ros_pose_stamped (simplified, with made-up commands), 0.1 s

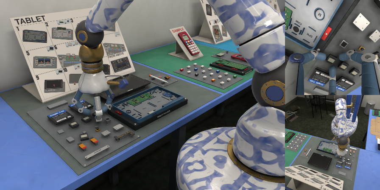R 516 131 5, 1 1 -100, -8 100 1, 37, tips 0 -26 133, 23 13 133, -23 14 132. Base. Camera -84 497 419, 65 -61 -45, -68 -73 -1
pose: {position: {x: 0.5160, y: 0.1313, z: 0.0053}, orientation: {x: -0.041, y: 0.999, z: 0.006, w: 0.005}}
gripper: {position: 0.0366}
thumb: {thumb_x: 0.0000, thumb_y: -0.0263, thumb_z: 0.1326}
index: {index_x: 0.0227, index_y: 0.0131, index_z: 0.1327}
middle: {middle_x: -0.0226, middle_y: 0.0135, middle_z: 0.1324}
base: {forward: 0.0000, left: 0.0000, turn_left: 0.000}

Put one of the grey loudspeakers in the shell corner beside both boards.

pose: {position: {x: 0.5160, y: 0.1311, z: 0.0057}, orientation: {x: -0.041, y: 0.999, z: 0.006, w: 0.005}}
gripper: {position: 0.0269}
thumb: {thumb_x: 0.0000, thumb_y: -0.0203, thumb_z: 0.1326}
index: {index_x: 0.0187, index_y: 0.0101, index_z: 0.1327}
middle: {middle_x: -0.0156, middle_y: 0.0095, middle_z: 0.1323}
base: {forward: -0.0001, left: 0.0000, turn_left: 0.000}
